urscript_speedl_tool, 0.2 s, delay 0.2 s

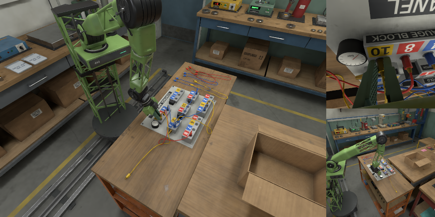R -21 850 709, 52 84 -16, 30 0 95, 13. Base. Camera 883, 0 73 68, 100 0 0

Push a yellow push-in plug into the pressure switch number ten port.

speedl(in_tool([0.000, -0.004, -0.025, 0.00, 0.00, 0.00]), a=5)
rq_move(191)
set_base([0.000, 0.000, 0.00])
